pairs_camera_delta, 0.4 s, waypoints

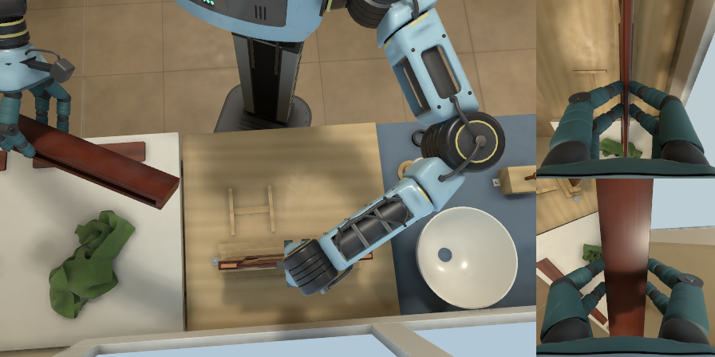R -346 -65 515, -11 79 60, -25 56 -79, 50, tips 19 -33 130, 19 33 131, -19 31 131, -19 -33 131. L 64 183 762, -1 20 98, 7 98 -20, 0, tips 18 9 129, 19 -8 128, -19 -7 129, -19 9 129. Base. Camera 1854, 0 -18 -98

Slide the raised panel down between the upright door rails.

R: position x=+0 y=+0 z=+0 rotation rx=-0.1 ry=+0.1 rz=+0.0 grip=-15 thumb thumb_x=+0 thumb_y=+32 thumb_z=-11 index index_x=+0 index_y=-49 index_z=-26 middle middle_x=+0 middle_y=-47 middle_z=-23 ring ring_x=+0 ring_y=+49 ring_z=-26 | L: position x=-1 y=+7 z=+39 rotation rx=-0.5 ry=-0.4 rz=+0.1 grip=-1 thumb thumb_x=+1 thumb_y=-25 thumb_z=-17 index index_x=+0 index_y=+34 index_z=-26 middle middle_x=+0 middle_y=+35 middle_z=-26 ring ring_x=+0 ring_y=-38 ring_z=-34 | base forward=+0 left=+0 turn_left=+0.0
